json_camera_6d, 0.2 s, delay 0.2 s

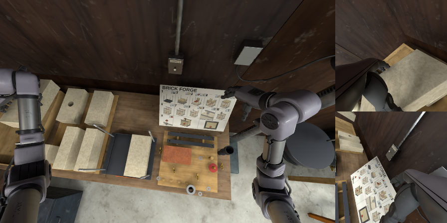R 269 -19 590, 0 37 93, -50 -81 32, 96, tips 15 -12 123, 26 105 124, 5 106 125, -16 106 122, -40 102 103. L -614 -38 636, 3 42 91, 99 8 -8, 96, tips 15 11 122, 27 -114 120, 5 -113 121, -17 -113 118, -40 -103 102. Base. Head 0 68. Camera 934, 0 -37 -93
{"right": {"position": [0.269, -0.019, 0.590], "rotation": [-0.865, 0.467, -0.185, -0.502, -0.805, 0.315], "gripper": 0.096, "thumb": [0.015, -0.012, 0.123], "index": [0.026, 0.105, 0.124], "middle": [0.005, 0.106, 0.125], "ring": [-0.016, 0.106, 0.122], "little": [-0.040, 0.102, 0.103]}, "left": {"position": [-0.614, -0.038, 0.636], "rotation": [0.106, -0.902, 0.418, 0.994, 0.082, -0.076], "gripper": 0.096, "thumb": [0.015, 0.011, 0.122], "index": [0.027, -0.114, 0.120], "middle": [0.005, -0.113, 0.121], "ring": [-0.017, -0.113, 0.118], "little": [-0.040, -0.103, 0.102]}, "base": [0.000, 0.000, 0.000], "head": [-0.001, 1.195]}

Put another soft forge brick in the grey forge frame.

{"right": {"position": [0.269, -0.020, 0.590], "rotation": [-0.865, 0.468, -0.184, -0.502, -0.805, 0.316], "gripper": 0.096, "thumb": [0.015, -0.012, 0.123], "index": [0.026, 0.105, 0.124], "middle": [0.005, 0.106, 0.125], "ring": [-0.016, 0.106, 0.122], "little": [-0.040, 0.102, 0.103]}, "left": {"position": [-0.676, -0.020, 0.597], "rotation": [0.105, -0.905, 0.412, 0.994, 0.085, -0.068], "gripper": 0.094, "thumb": [0.017, -0.022, 0.124], "index": [0.026, -0.092, 0.126], "middle": [0.005, -0.104, 0.123], "ring": [-0.018, -0.106, 0.120], "little": [-0.040, -0.103, 0.102]}, "base": [0.000, 0.000, 0.000], "head": [-0.002, 1.195]}
